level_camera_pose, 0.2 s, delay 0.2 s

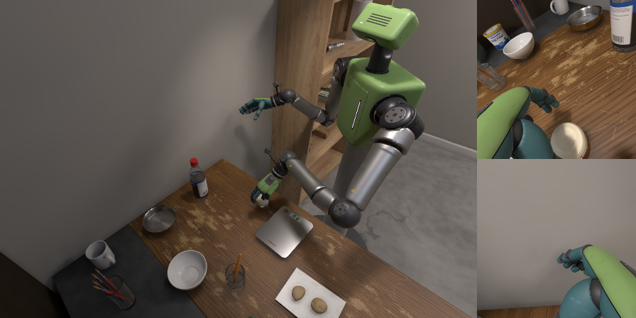R 15 716 1149, -70 44 -55, -60 4 80, 96, tips 15 -13 123, 21 106 124, 4 107 126, -13 107 122, -27 103 103. L 60 921 779, -13 98 17, 76 -1 65, 84, tips 15 3 125, 24 -96 125, 6 -96 125, -10 -40 66, -22 -39 60. Camera 1012, -3 67 74, 100 5 0
R504679537430544445440504580096t500500500i500500500m500500500r500500500l500500500 L515730445487598517576499565084t500500500i500500500m500500500r500500500l500500500

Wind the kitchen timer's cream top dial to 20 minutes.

Ri500501500m500501499r500501500l500501499 L515735445487598517576499565077t500498500i500503500m500503500
